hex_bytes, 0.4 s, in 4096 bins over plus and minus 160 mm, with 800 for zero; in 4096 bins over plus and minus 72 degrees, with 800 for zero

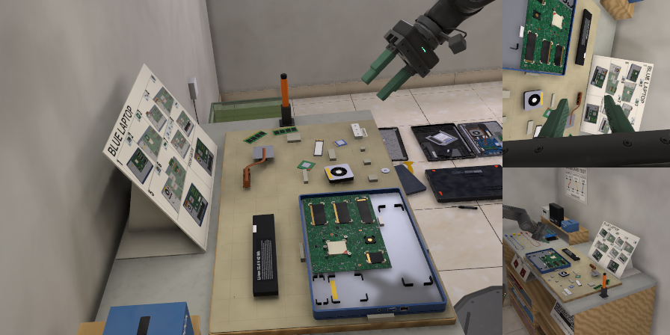R 205 445 928, -74 63 -23, -58 -77 -25, 49. Base. Camera 724, -5 55 83, 100 10 0

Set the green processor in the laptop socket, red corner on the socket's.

6667DD90370F772BA08D2800800800
